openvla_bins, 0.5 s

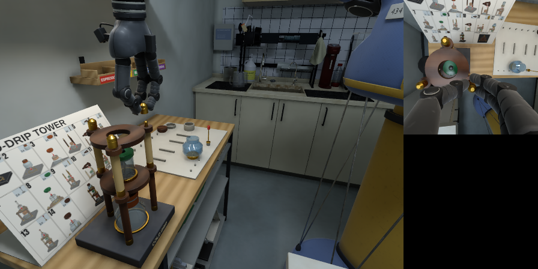R -146 -73 507, -6 84 54, 37 -49 79, 5, tips 0 -14 176, 15 6 176, -15 19 178. Base. Camera 492, 1 -91 -40

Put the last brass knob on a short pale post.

128 131 130 128 128 128 0 128 128 128 128 128 128 128 128 128 128 128 128
